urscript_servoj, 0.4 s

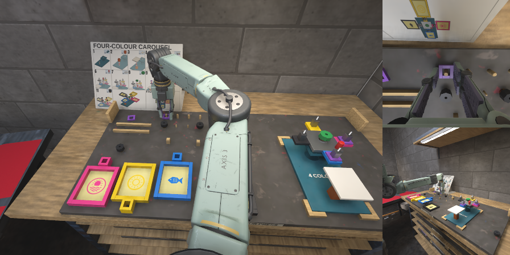R joints 15 97 -94 58 -82 91 41, 870 157 40, 0 0 -100, 2 -100 0, 31. Torso joints 618. Base. Camera 239 5 553, 73 5 -68, 7 -100 0
servoj([0.2627, 1.6960, -1.6417, 1.0044, -1.4270, 1.5796, 0.7205])
rq_move(189)
set_torso([0.618])
set_base([0.000, 0.000, 0.0000])

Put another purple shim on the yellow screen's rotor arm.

servoj([0.3698, 1.7665, -1.5975, 1.0845, -1.3847, 1.6388, 0.7009])
rq_move(254)
set_base([0.000, 0.000, 0.0001])
